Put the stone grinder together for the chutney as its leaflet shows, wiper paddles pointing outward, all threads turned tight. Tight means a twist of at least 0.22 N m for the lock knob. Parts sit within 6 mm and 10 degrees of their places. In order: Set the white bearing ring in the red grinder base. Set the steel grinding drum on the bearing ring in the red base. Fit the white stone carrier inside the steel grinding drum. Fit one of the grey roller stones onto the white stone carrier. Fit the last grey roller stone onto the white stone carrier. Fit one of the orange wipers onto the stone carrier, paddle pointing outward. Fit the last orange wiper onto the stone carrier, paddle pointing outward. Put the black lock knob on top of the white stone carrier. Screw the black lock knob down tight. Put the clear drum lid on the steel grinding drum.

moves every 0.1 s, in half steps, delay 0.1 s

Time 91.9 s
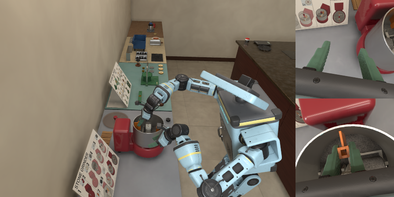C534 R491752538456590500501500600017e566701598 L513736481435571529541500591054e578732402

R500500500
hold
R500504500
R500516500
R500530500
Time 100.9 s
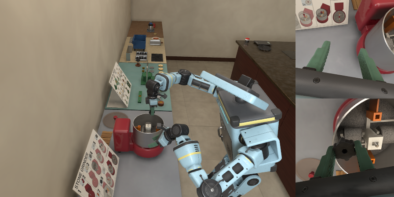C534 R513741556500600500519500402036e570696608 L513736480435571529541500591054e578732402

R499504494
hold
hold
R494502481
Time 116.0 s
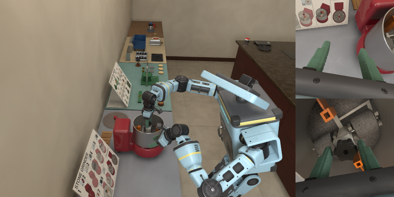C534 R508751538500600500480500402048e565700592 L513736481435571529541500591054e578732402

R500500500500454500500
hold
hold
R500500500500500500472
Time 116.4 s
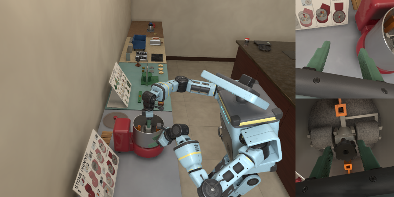C534 R508751538500600500511500401048e565700591 L513736481435571529541500591054e578732402

hold
hold
hold
R500500502500518500500
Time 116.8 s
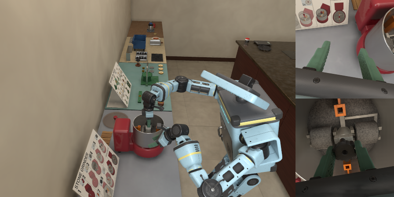C534 R508751538500600500511500401037e564701591 L513736480435571529541500591054e578732402

R500500502500558500500
R500500502500592498500
R500500502500604498500
R500500502500606498500
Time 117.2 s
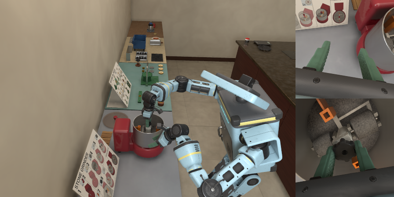C534 R508751538500600500463500407037e565700592 L513736480435571529541500591054e578731402

R500500502499606496500e500490500
R500500502499606496500
R500500502499606496500
R500500502499606496500
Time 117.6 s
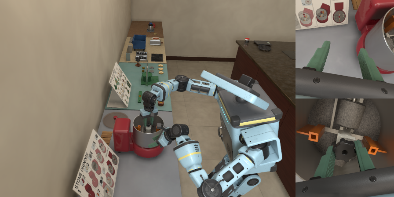C534 R508751538500600500407500463037e565699592 L513736480435571529541500591054e578732402

R500500502499604496500
R500500502501604496500
R500500502501606496500
R500500502499606496500
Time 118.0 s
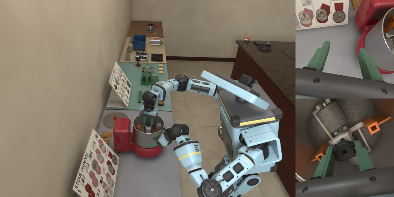C534 R508751538499600500409499541037e565699592 L513736480435571529541500591054e578732402

R500500502499606496500
R500500502499604494500
R500500502499604494500
R500500502497606496500e500492500
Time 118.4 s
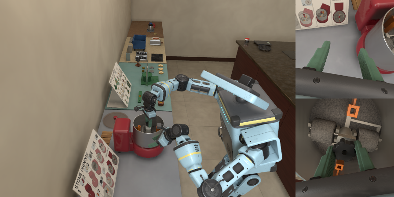C534 R508751538499600501467499594037e565698592 L513736480435571529541500591054e578732402

R500500502497606496500
R500500502497606496500
R500500502497604496500
R500500502497604496500
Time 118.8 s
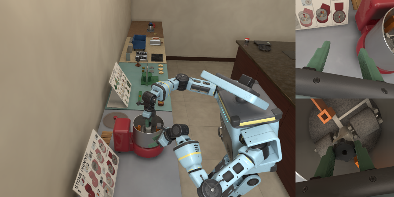C534 R508751538500600500545500589037e565696591 L513736480435571529541500591054e578732402

R500500502499606496500
R500500502499606496500
R500500502500606498500
R500500502500604498500
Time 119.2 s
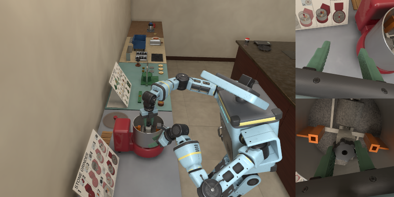C534 R508751538500600500596500529037e565696591 L513736481435571529541500591054e578732402

R500500502499604496500e502488498
R500500502499588496500
R500500502499548496500
hold
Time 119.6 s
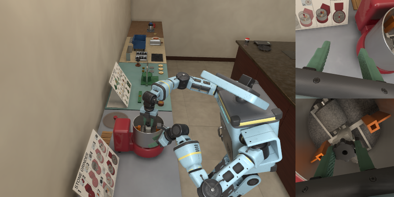C534 R508751538499600500592501461037e565694591 L513736480435571529541500591054e578732402

hold
R500500502500500498511
hold
hold
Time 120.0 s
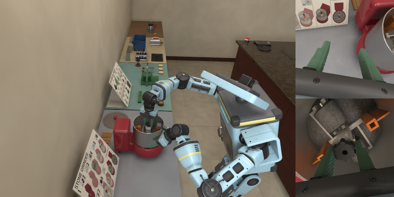C534 R508751538499600500591501459043e565693591 L513736481435571529541500591054e578732402

hold
R502500498500496498500
R502500500500464500500
R500500500500422502500
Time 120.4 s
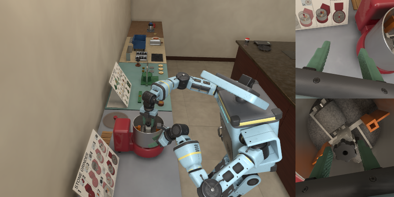C534 R508751538500600500592500460048e565694591 L513736481435571529541500591054e578732402

R500500500500400502500
R500500500500396502500
R500500500500394502500
R500500500500394502500
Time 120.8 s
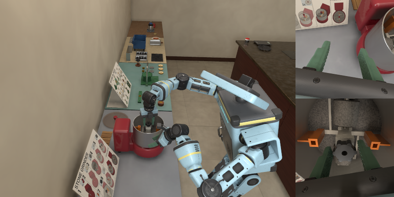C534 R508751538500600500593500537048e565695591 L513736481435571529541500591054e578732402

R500502500500396502500
R500502500500396502500
R500500500498396502500
R500498500498394502500
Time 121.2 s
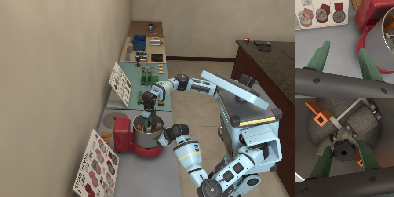C534 R508751538500600500538500593048e565697591 L513736481435571529541500591054e578732402

R500500500500394502500
R500500500500396502500
R500500500500396502500e500498500
R500500500500396502500
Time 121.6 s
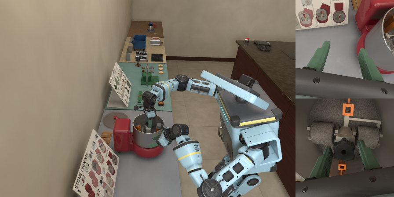C534 R508751538500600500459500591048e565698592 L513736481435571529541500591054e578732402

R500500500500394502500
R500500500500394502500
R500500500498396502500
R500500500498396502500
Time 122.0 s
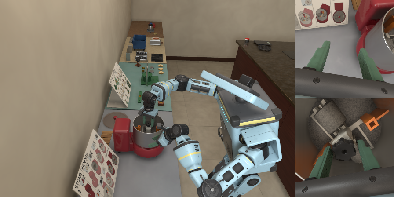C534 R508751538500600500406500534048e565698592 L513736481435571529541500591054e578732402

R498500500500396502500
R498500500500396502500
R500500500500394502500
R502500500500394502500
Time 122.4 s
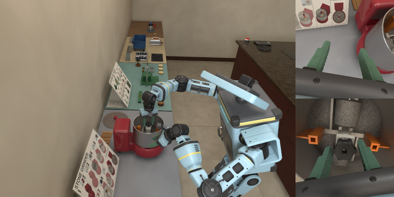C534 R508751538500600500410500456048e564700592 L513736481435571529541500591054e578732402

R500500500500396502500
R500500500500396502500
R500500500500396502500
R500500500500398502500e500496500
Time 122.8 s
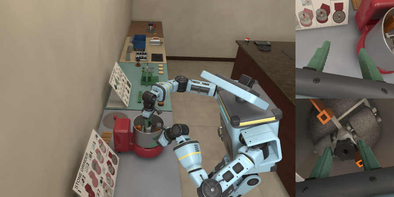C534 R508751538500600500470500405048e564701592 L513736481435571529541500591054e578732402

R500500500500430500500
R500500500500474500500
R500502500500496500500
R500500500500500500472
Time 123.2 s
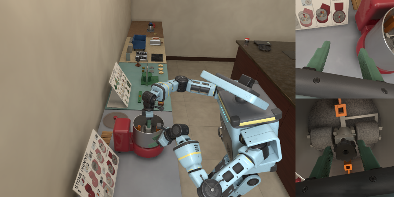C534 R508751538500600500511500401048e564700592 L513736481435571529541500591054e578732402

hold
hold
hold
R498500502500504500500
R498500502500538500500
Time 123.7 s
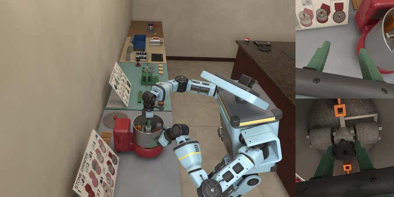C534 R508751538500600500511500401036e564700592 L513736480435571529541500591054e578732402

R498500502500580498500
R498500502500600498500
R501500504500604498500
R501500504499606496500
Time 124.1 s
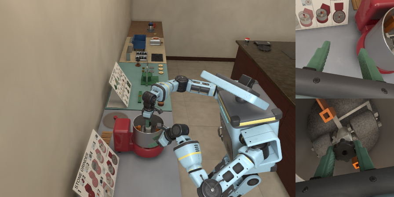C534 R508751538500600500463500407036e564700592 L513736480435571529541500591054e578732402

R501500504499606496500
R498500502499606496500
R501500504499606496500
R501500504502608498500
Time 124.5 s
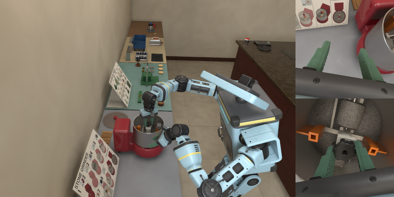C534 R508751538500600499407500462036e564700592 L513736480435571529541500591054e578732402

R501500504501608496500e502488498
R501500504501606496500
R501500504501606496500
R501500504499606496500
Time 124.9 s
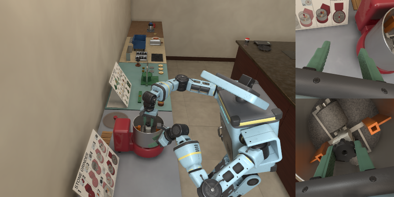C534 R508751538499600500409499541036e565698592 L513736480435570529541500591054e578732402

R501500504499606496500
R501500504499606494500
R500500502499606494500
R500500502497606496500
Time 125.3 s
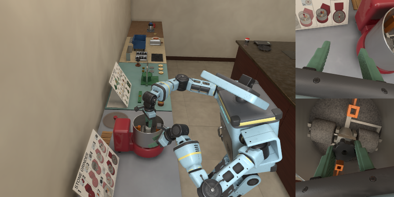C534 R508751538499600501466499594036e565698592 L513736480435571529541500591054e578732402

R500500502497608496500
R500500502497606496500
R500500502497606496500
R500500502497606496500
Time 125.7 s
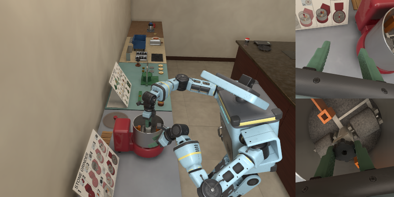C534 R508752538500600501545500589036e565697591 L513736480435571529541500591054e578732402

R500500502498606498500e503488504
R500500502500606498500
R500500502499606496500
R500500502499606496500
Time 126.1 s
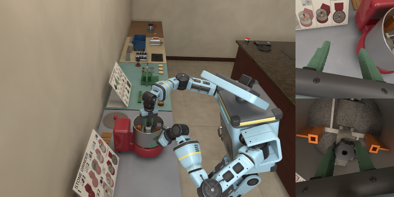C534 R508752538500600500596500530036e565695591 L513736480435571529541500591054e578732402

R500500502499602496500
R500500502500570498500
hold
R500500502500504498500
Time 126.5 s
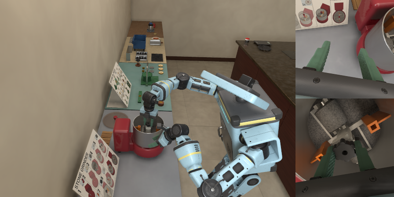C534 R508752538499600500592501461036e565694591 L513736480435571529541500591054e578732402

hold
R500500502500500498511
hold
hold
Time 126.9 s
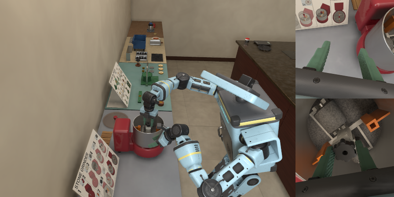C534 R508752538499600500591501459047e565694591 L513736481435571529541500591054e578732402

R502500500500500498500
R502500498500496498500
R500500498500464500500
R500500500500422502500
